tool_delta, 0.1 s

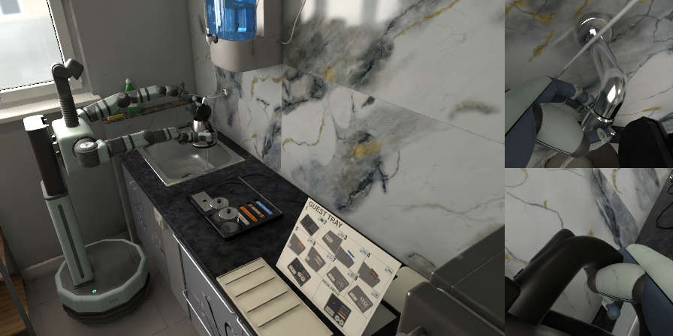R -229 971 2096, 69 -2 72, 72 1 -69, 0, tips 27 68 74, 18 34 66, 4 33 53, -7 23 65. L -310 851 2197, 59 34 -74, -71 -24 -67, 23, tips 13 -23 104, 21 -59 106, 5 -60 105, -8 -36 47. Base. Camera 1928, -1 50 86, 100 3 0

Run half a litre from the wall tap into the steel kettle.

R503499500500499504500t494511477i499498490m500503498r500498497 L500501499500500500485t509460477i495530487m499517492r500500500 B500500500
